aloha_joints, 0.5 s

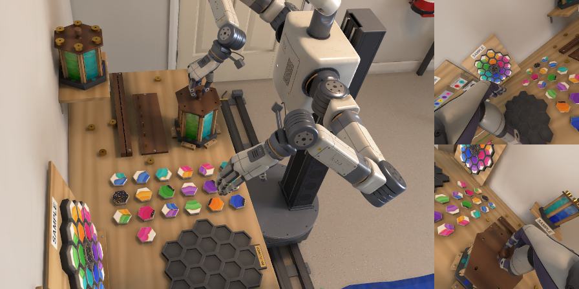R joints 121 18 -104 121 76 -72 94, 443 34 193, 0 0 -100, 98 22 0, 7, tips 15 32 124, 15 63 125, 7 45 63, -10 43 56, -22 42 51. L joints 89 93 -53 105 92 -89 13, 429 499 308, 0 0 -100, -100 0 0, 96, tips 15 12 123, 21 -106 124, 4 -106 125, -13 -107 122, -28 -104 102. Torso joints 626. Base. Camera 732 1134 1197, -22 -64 -74, -97 21 11
[1.552, 1.625, -0.923, 1.837, 1.599, -1.547, 0.223, 1.00, 0.015, 0.012, 0.123, 0.021, -0.106, 0.124, 0.004, -0.106, 0.125, -0.013, -0.107, 0.122, -0.028, -0.104, 0.102, 2.116, 0.320, -1.808, 2.106, 1.329, -1.258, 1.643, 0.07, 0.015, 0.032, 0.124, 0.015, 0.063, 0.125, 0.007, 0.045, 0.063, -0.010, 0.043, 0.056, -0.022, 0.042, 0.051, 0.626, 0.000, 0.000, 0.000]

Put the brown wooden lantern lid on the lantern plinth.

[1.552, 1.625, -0.922, 1.838, 1.599, -1.547, 0.224, 1.00, 0.015, 0.012, 0.123, 0.021, -0.106, 0.124, 0.004, -0.106, 0.125, -0.013, -0.107, 0.122, -0.028, -0.104, 0.102, 2.110, 0.307, -1.822, 2.126, 1.290, -1.275, 1.710, 0.00, 0.017, 0.048, 0.119, 0.017, 0.047, 0.120, 0.007, 0.045, 0.063, -0.010, 0.042, 0.056, -0.022, 0.042, 0.051, 0.626, 0.000, 0.000, 0.000]
